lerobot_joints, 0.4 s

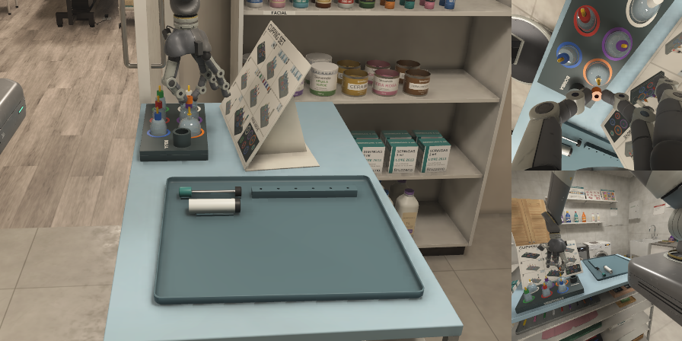R joints -62 39 -28 96 7 58 -23, 502 383 140, 2 1 -100, 85 53 2, 12, tips 0 -19 175, 30 98 176, 0 16 177, -30 95 177. Torso joints 834. Base. Camera 546 -1117 703, 8 88 -46, 100 -7 3
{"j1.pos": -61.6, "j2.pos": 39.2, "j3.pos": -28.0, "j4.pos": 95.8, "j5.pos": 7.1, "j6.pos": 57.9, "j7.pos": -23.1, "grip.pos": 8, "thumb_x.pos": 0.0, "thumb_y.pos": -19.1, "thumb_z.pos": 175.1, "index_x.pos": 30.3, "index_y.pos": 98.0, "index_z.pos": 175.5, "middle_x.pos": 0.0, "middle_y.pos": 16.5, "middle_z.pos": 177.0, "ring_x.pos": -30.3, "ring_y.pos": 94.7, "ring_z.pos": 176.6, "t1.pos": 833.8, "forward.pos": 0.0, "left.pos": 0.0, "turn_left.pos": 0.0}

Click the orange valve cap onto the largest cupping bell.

{"j1.pos": -61.3, "j2.pos": 40.4, "j3.pos": -27.1, "j4.pos": 95.1, "j5.pos": 8.0, "j6.pos": 56.8, "j7.pos": -22.6, "grip.pos": 0, "thumb_x.pos": 0.0, "thumb_y.pos": -5.0, "thumb_z.pos": 169.3, "index_x.pos": 30.3, "index_y.pos": 97.9, "index_z.pos": 175.6, "middle_x.pos": 0.0, "middle_y.pos": -6.1, "middle_z.pos": 167.0, "ring_x.pos": -30.3, "ring_y.pos": 94.6, "ring_z.pos": 176.7, "t1.pos": 834.0, "forward.pos": 0.1, "left.pos": 0.1, "turn_left.pos": 0.0}
